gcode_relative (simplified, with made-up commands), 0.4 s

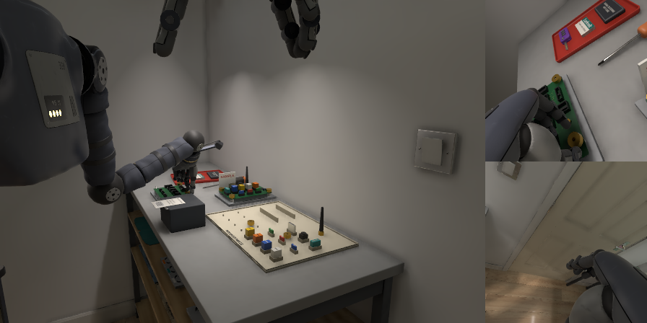R 400 -270 454, 0 0 -100, 100 0 0, 96, tips 15 -12 123, 21 106 124, 4 106 125, -13 107 122, -28 104 102. L 268 615 53, 2 1 -100, 44 -90 0, 15, tips 15 -26 125, 15 -68 126, 6 -43 74, -10 -40 66, -21 -39 59. Base. Camera 390 -574 414, 6 97 -21, 100 -6 0

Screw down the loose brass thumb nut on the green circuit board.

T2 G91 G1 X0.1 Y0.0 Z-6.9 A-0.1 B0.0 C7.8 S15.1
